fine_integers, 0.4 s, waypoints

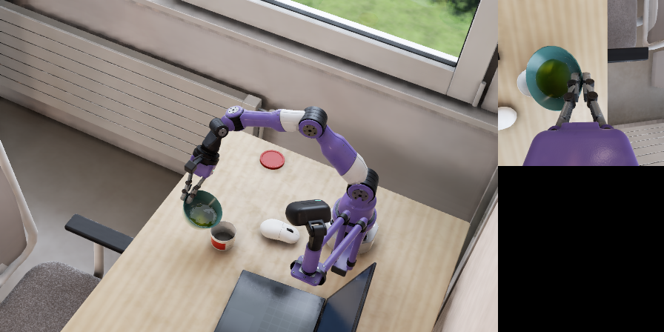R 403 207 878, 14 50 -85, 99 0 16, 4. Camera -193 1285 2300, 26 -64 -72, -89 -44 8
40319,20704,87808,-19354,-20195,-6913,431

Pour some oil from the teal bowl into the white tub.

39723,19627,87889,-19389,-20605,-7583,0
